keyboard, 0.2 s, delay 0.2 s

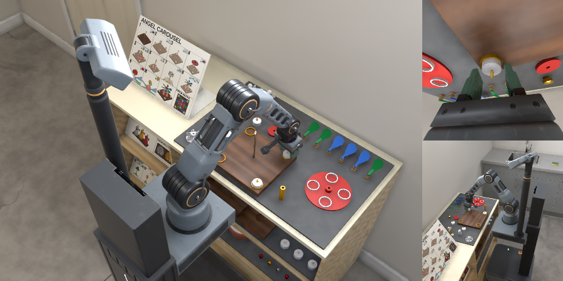R 269 1354 1109, 17 98 13, -62 0 78, 45. Base. Camera 1421, -2 76 65, 100 2 0

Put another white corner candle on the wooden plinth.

> d6 r8 w37 k1 j1 z4
